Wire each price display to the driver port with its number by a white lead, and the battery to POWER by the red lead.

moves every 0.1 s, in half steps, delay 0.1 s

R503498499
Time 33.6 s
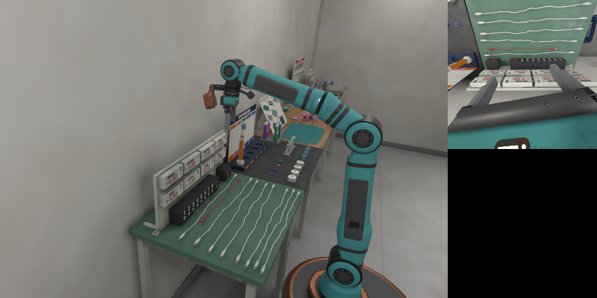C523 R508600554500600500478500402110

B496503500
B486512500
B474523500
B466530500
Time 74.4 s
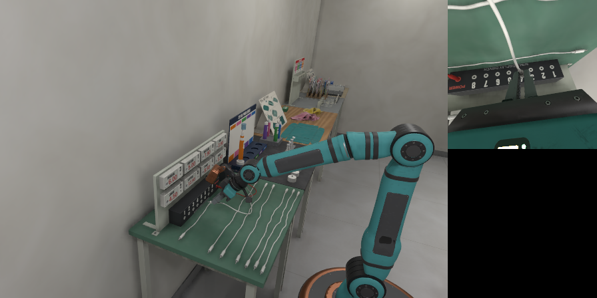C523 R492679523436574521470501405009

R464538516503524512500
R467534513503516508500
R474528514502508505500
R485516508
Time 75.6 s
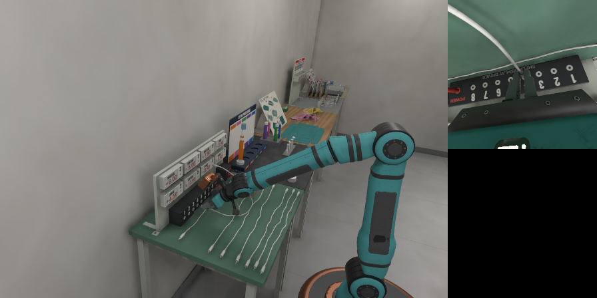C523 R483688527434568532456500410009

R489498506
R483496508
R478498510
R474498512
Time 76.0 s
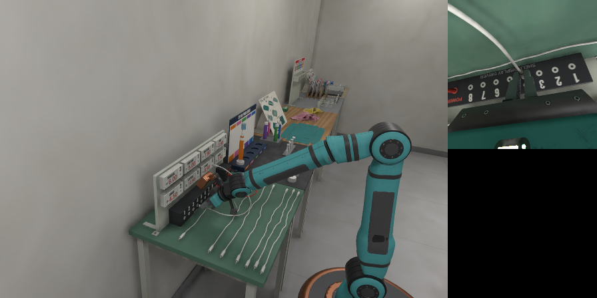C523 R480688528435569532456500410009

R472498513
R471498515501500503500
R474498512
hold
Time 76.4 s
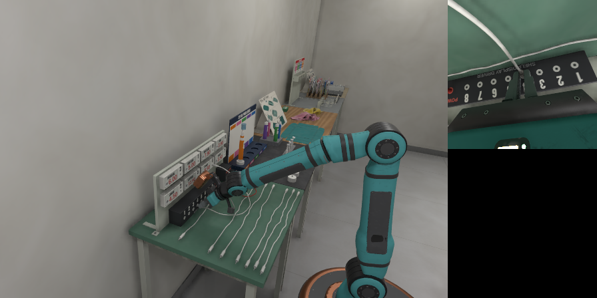C523 R478688529436570532456500410009

R490496507
R500496500
R503496499
hold
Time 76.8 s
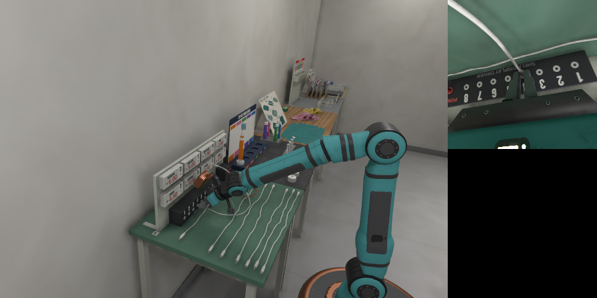C523 R478688529435569532455500410009

R502496501
hold
hold
R502496501502500501515
hold
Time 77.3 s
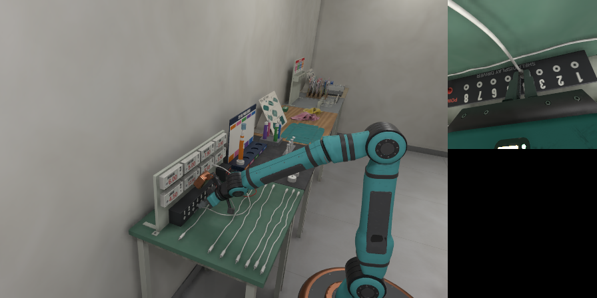C523 R478688529435568532456500410009

hold
hold
R508488497498502499500
R521474492497504496500
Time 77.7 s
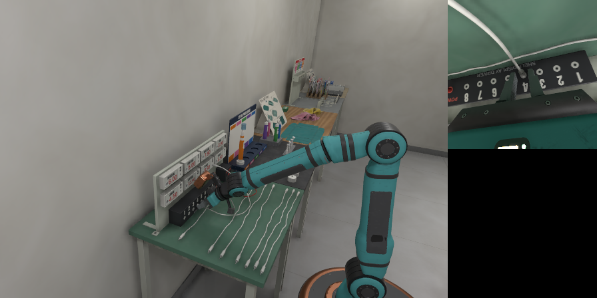C523 R479688529435568533455500410024

R541454493494510493500
R563438498492518489500
R582430509489524486500
R595426524487530485500
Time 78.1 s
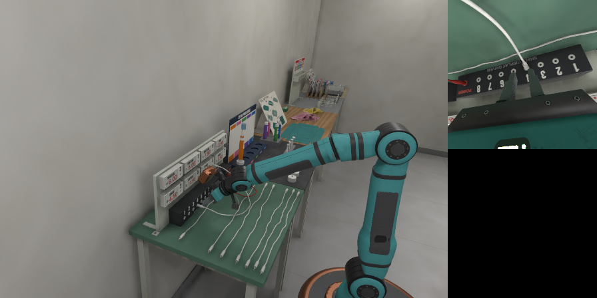C523 R488679529442573535448499415024

R604428537484536486500
R606430547484540486500
R608432553485540489500
R607432554488540492500
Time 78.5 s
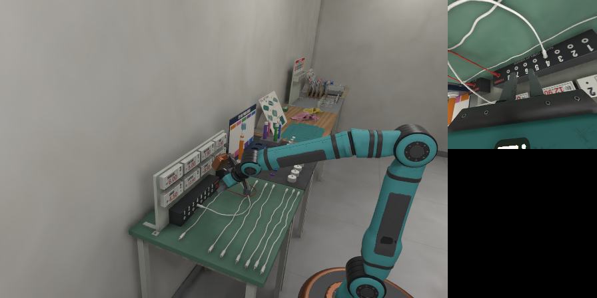C523 R505667536455581539430496428024

R609434555489540495500
R610432553492542498500
R606434556494544499500
R601438563497544501500
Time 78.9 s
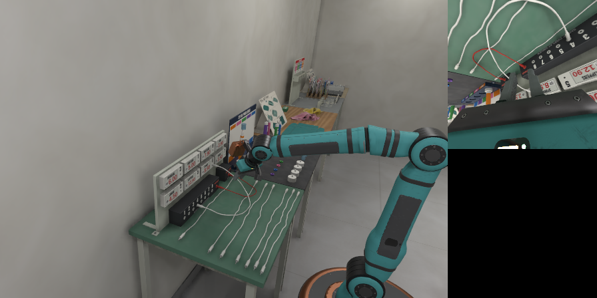C523 R524656545466584543415493447024

R589448575497544501500
R573462589497546501500
R549480602496546503500
R526500616495546502500
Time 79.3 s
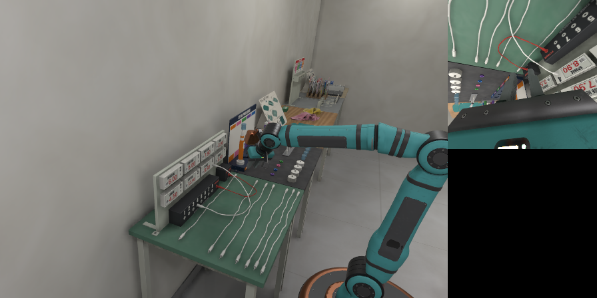C523 R537648559478584549405491472024

R506516624495544502500
R493526629495542502500
R487530628495540502500
R485532627494540504500
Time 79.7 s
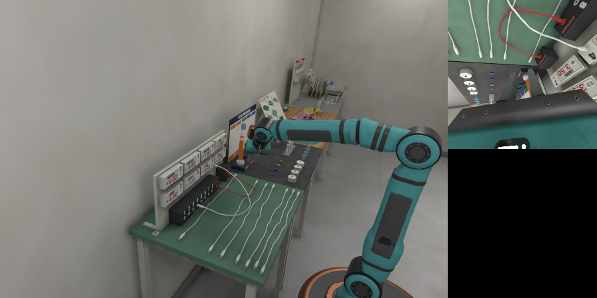C523 R537652580489586549401489497024

R485534627496540505500
R483536627496540505500
R480546614496540505500
R474562598495542506500
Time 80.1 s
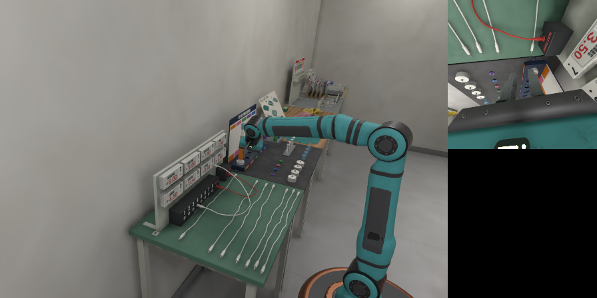C523 R534659602498588547403486521024

R471576572496536505500
R468586545496528505500
R468584525498516504500
R472578513499508502500
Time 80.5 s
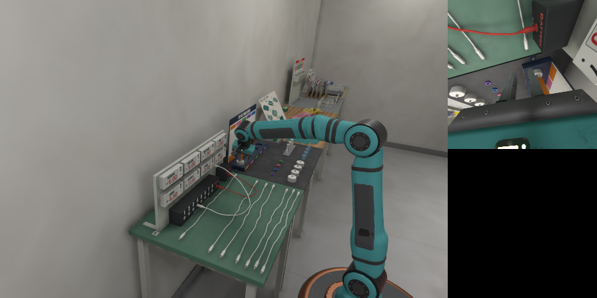C523 R528673612504590544409485539024

R476566509
R481554507500502500500
R487538505
hold
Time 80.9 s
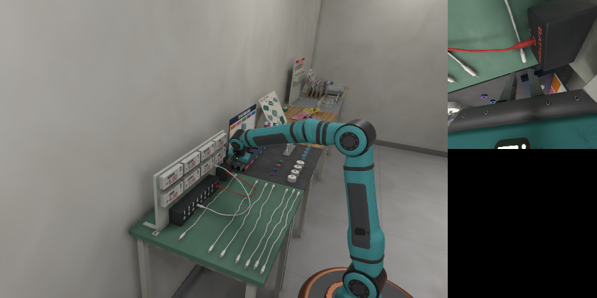C523 R525684614505590544410485540024

R498506499
hold
hold
R496510500496498500495
R493522501490498498500
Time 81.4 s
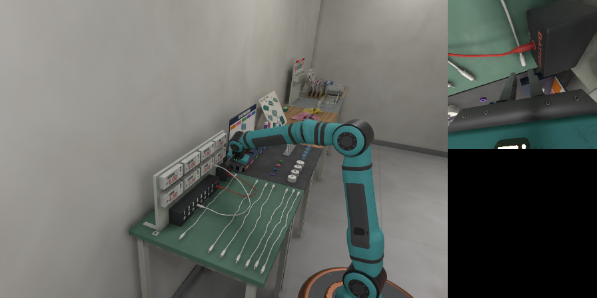C523 R524685614504590544410485540024

R490536502488498497500
R490540502488498497500
R495536502
R498528499496500500500
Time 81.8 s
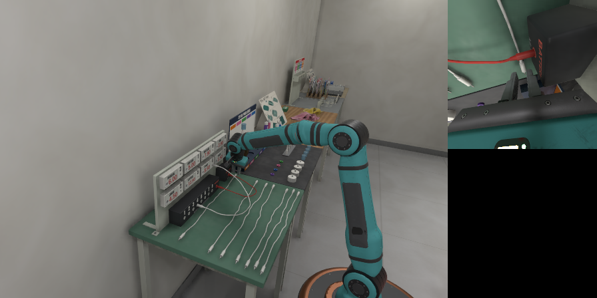C523 R522691615506592538409489540019

R501514498
hold
hold
hold
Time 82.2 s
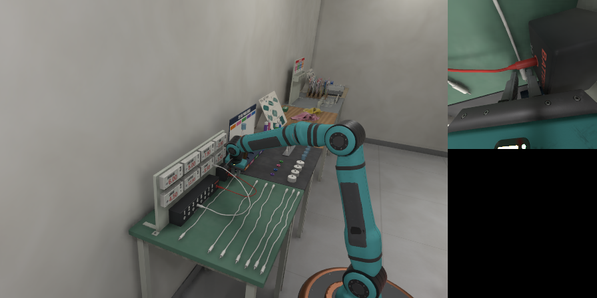C523 R522695615505593537409489540019

R501498498500500500481
hold
hold
hold
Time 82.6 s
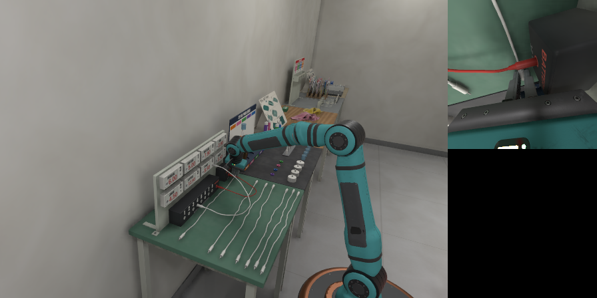C523 R522695615505593537409489540009

R504494500
R516482503
R533468504
R563466496500494500500
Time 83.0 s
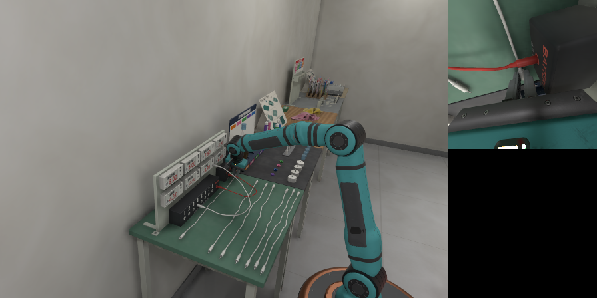C523 R524693615506593537409490540009

R589472484500488500500
R610480467501482498500
R618480456501478498500
R613478438501472498500
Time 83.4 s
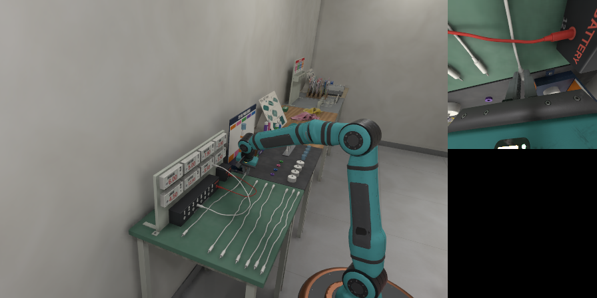C523 R541689611502593537406490532009

R603474420499470497500
R586470401499468497500
R569466389499470497500
R556466380499470497500
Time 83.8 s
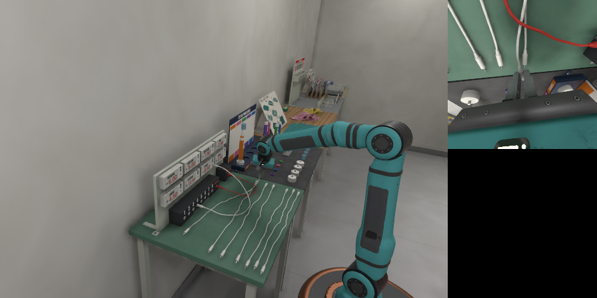C523 R557684596497593537401491514009

R549464375499470497500
R548464374499470497500
R546464373499470497500
R545464375499472497500
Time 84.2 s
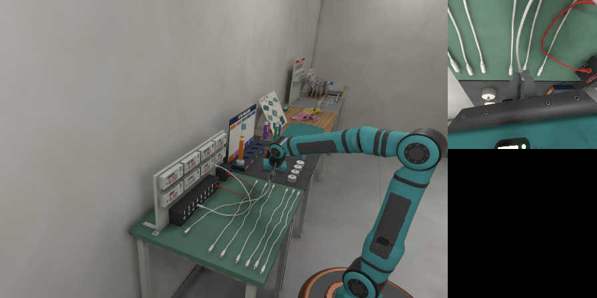C523 R565678575492593536400493496009

R545464375499472497500
R545464375498472499500
R546464373498470499500
R543462374499468497500
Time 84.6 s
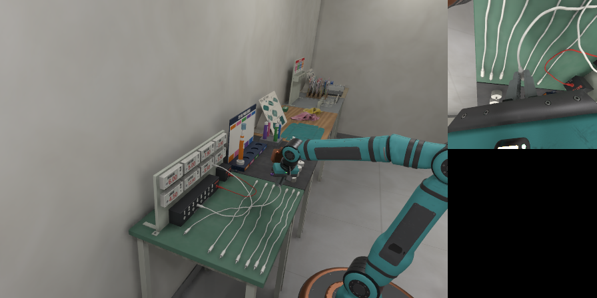C523 R572673553487593535402494479009

R534458379499466497500
R504454407499462497500
R468448441499458497500
R429450491499460497500
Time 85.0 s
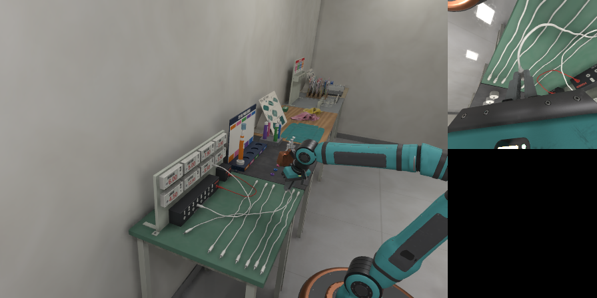C523 R575666537482593532408496461009

R402452530499464497500
R389460559501468498500
R385462568500470500500
R386462568502470501500
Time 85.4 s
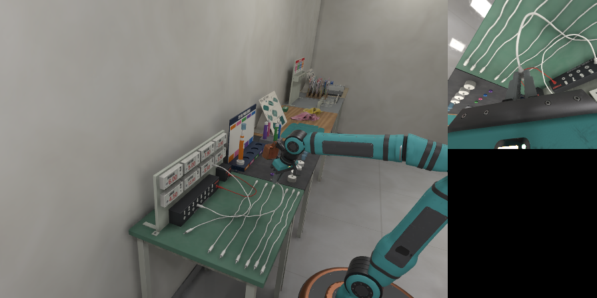C523 R556658543477593527420497440009

R388462569502470501500
R389462567503470499500
R389462567503470499500
R389462567502472501500
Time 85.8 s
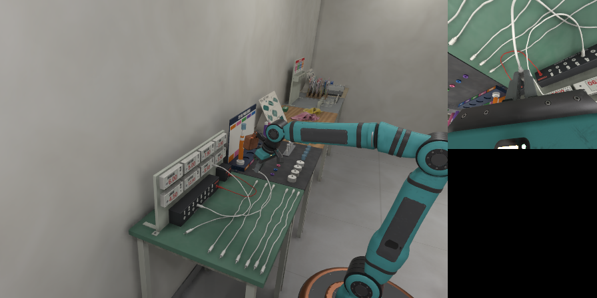C523 R537652555473594523432499426009

R391462568502472501500
R392462566502472501500
R394464566502472501500
R402466558502474501500
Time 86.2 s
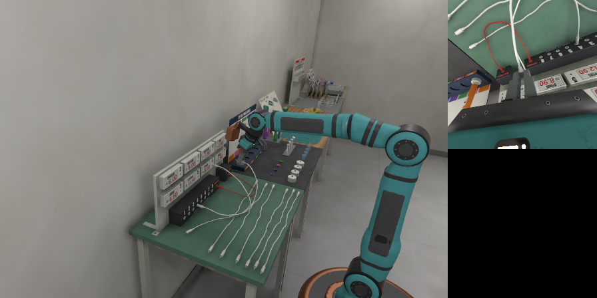C523 R520646565470593519444499417009

R412472552502476501500
R422480543502482501500
R433490535502488501500
R446496526
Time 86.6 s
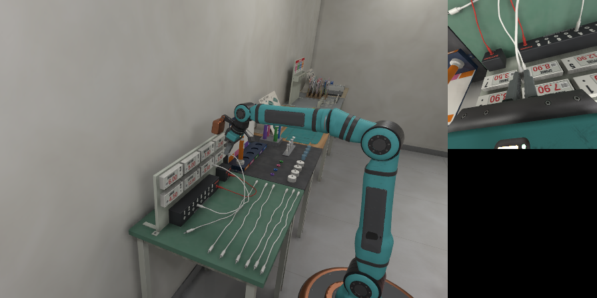C523 R503642575468593516456500410009

R458500518
R475500511
hold
hold
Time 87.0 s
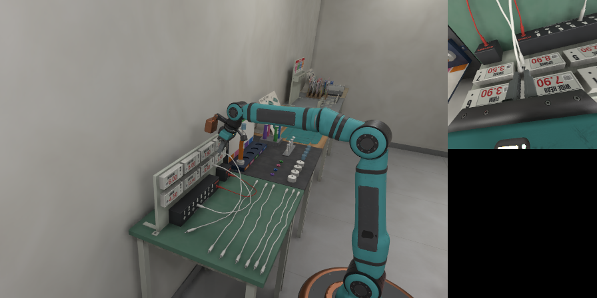C523 R498643578468593516457500410009

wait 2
R496496498
R494494499
R490494502
R490494502
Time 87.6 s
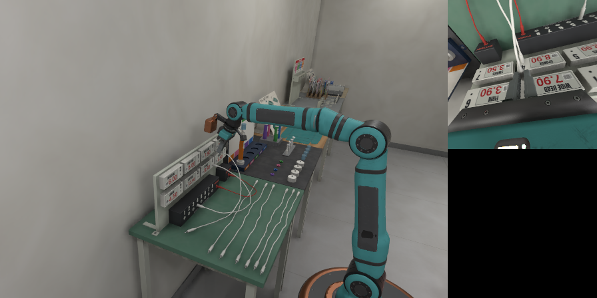C523 R497642578467593516457500410009

R487496505
R484496506
R481498509
R476498509
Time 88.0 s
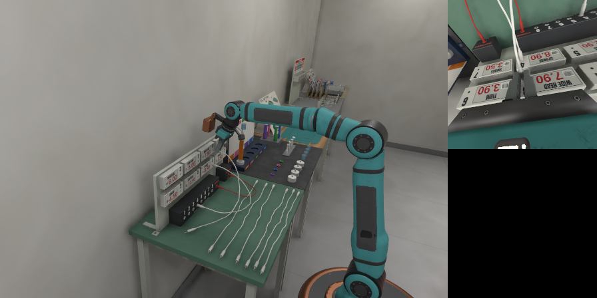C523 R495642579468593515457500410009

R473498511
R471498511
R473498511
R481498507
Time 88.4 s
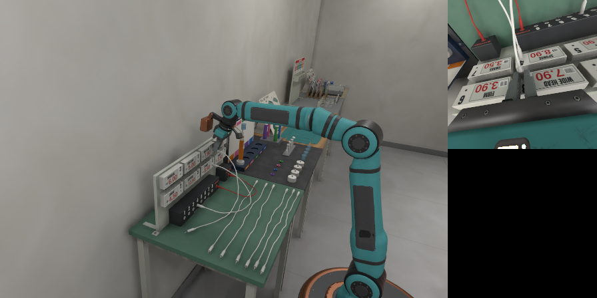C523 R492642581470594514457500410010

R493498501
R502498496
R504498495
hold
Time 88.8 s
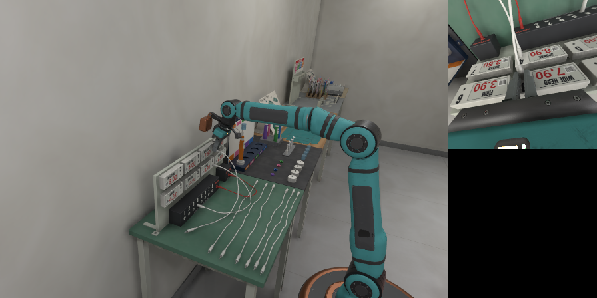C523 R492642581469594515457500410009

hold
hold
R502498496500498500515
hold
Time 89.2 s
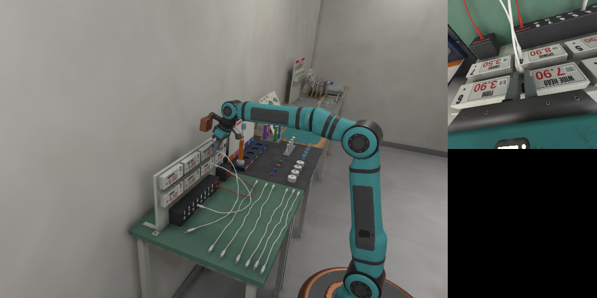C523 R492642581468593516457500410010

hold
hold
R512490493
R526482486501496503500
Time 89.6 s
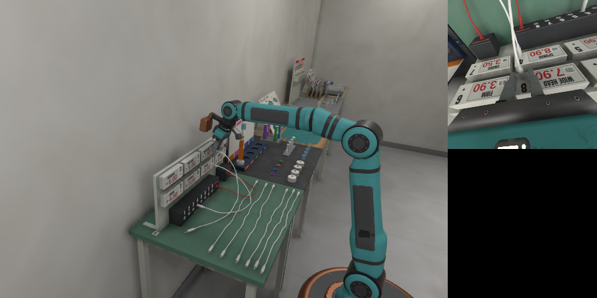C523 R492642581468593515458500409024

R545472470502490505500
R560466451503482508500
R556470427504474511500
R538484401505466513500
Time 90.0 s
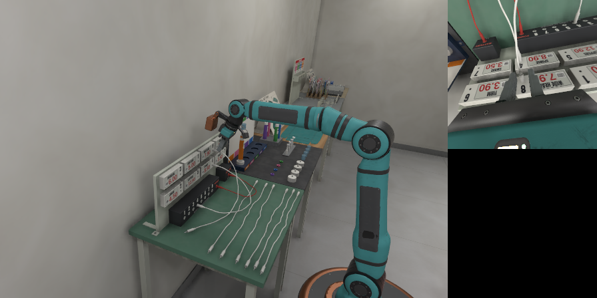C523 R501638573463592514466500406024

R508506384504462515500
R481524379503462517500
R464534379501462516500
R454538381501464516500
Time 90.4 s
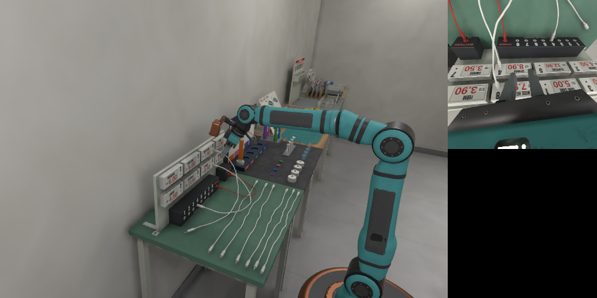C523 R499640554452588506488500401024

R452540381500464515500
R452540381499464517500
R453540379497464516500
R452540381497462516500
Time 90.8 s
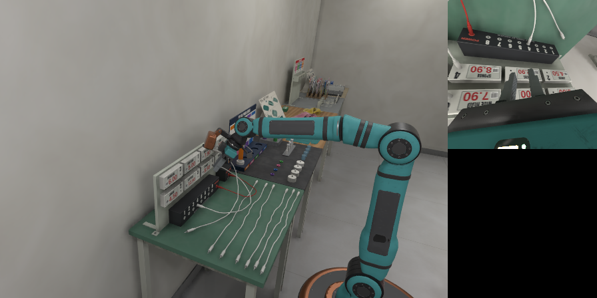C523 R491648533444583495509501400024

R450540380497462516500
R450542380495462515500
R452542381494464517500
R452544381492464516500
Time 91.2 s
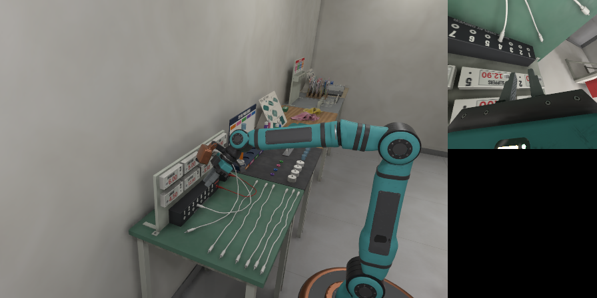C523 R482655513439577481531501405024

R454548386492462516500
R454558395491460515500
R464570421491466514500
R475582455493474510500
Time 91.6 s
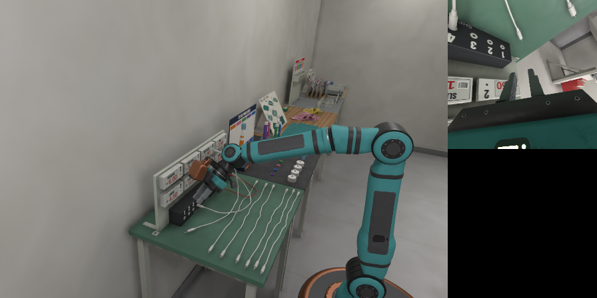C523 R474665495439571465551501414024

R485586484
R490582498496492503500
R495572502
R496558503
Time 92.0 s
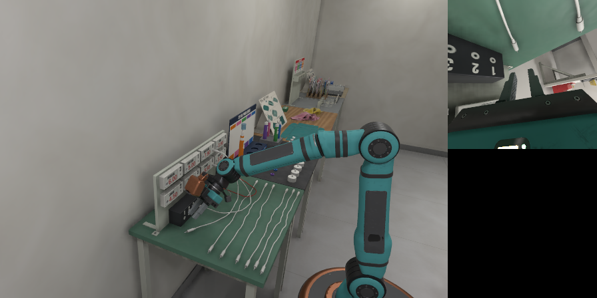C523 R472678493440568459556500417024

R498540504
R499520502
hold
hold
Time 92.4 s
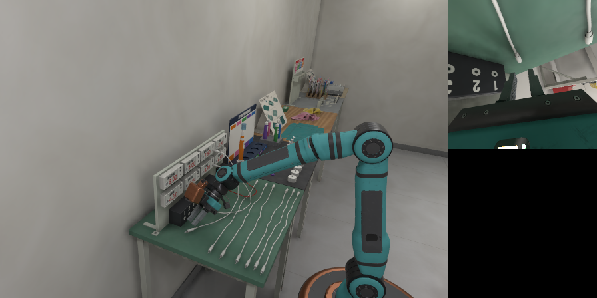C523 R472685494440568459557500418024

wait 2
R500514500
R500528500
R499538502
R500538500
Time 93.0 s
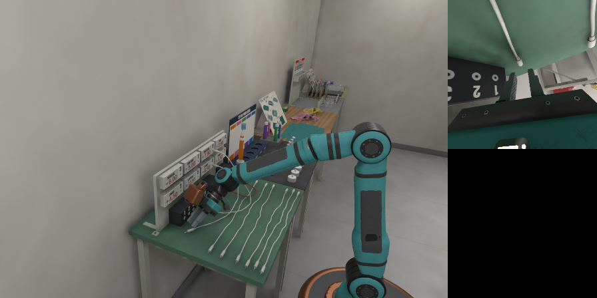C523 R471689494440568459557500418024

R502532501500502500500
R503526499
R503514499
hold
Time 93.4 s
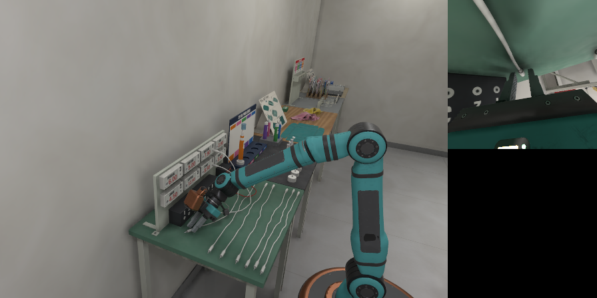C523 R471694494439568459556500417024

hold
R502500501500500500476
hold
hold
hold
